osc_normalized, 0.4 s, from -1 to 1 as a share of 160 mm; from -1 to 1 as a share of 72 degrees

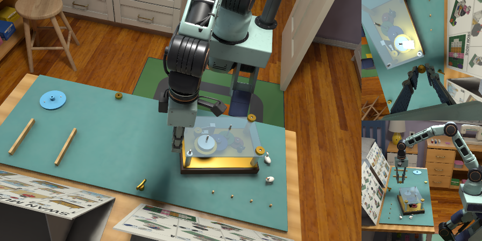R 566 -78 154, 0 0 -100, 98 18 0, 24. Base. Camera 980 -31 772, -61 -7 -79, -22 97 9

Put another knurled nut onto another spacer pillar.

[-0.020, 0.143, 0.009, -0.003, -0.001, 0.406, 1.00, 0.000, 0.000, 0.000]
